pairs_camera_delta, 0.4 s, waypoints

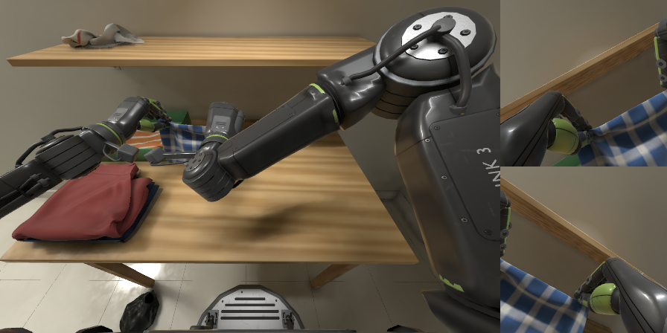R -72 -112 447, -3 -11 99, 11 -99 -11, 0, tips 12 46 124, 21 47 125, 3 56 126, -12 47 122, -28 49 109. L -237 -131 470, 29 -7 95, -11 99 11, 0, tips 14 -36 125, 20 -50 125, 5 -53 124, -12 -47 121, -28 -49 109. Base. Head 0 46. Camera 473, 0 -70 -72

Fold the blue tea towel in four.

R: position x=-2 y=+0 z=+1 rotation rx=+0.0 ry=+0.1 rz=+0.0 thumb thumb_x=+7 thumb_y=+28 thumb_z=-14 index index_x=-3 index_y=-16 index_z=-7 middle middle_x=+1 middle_y=-10 middle_z=-4 ring ring_x=+0 ring_y=+1 ring_z=+0 little little_x=+0 little_y=+0 little_z=+0 | L: position x=-2 y=+0 z=+1 rotation rx=+0.0 ry=+0.2 rz=-0.1 grip=-1 thumb thumb_x=+5 thumb_y=-31 thumb_z=-14 index index_x=+0 index_y=+17 index_z=-7 middle middle_x=+0 middle_y=+4 middle_z=-2 ring ring_x=+0 ring_y=+0 ring_z=+0 little little_x=+0 little_y=-1 little_z=+0 | base forward=+31 left=+97 turn_left=+4.2
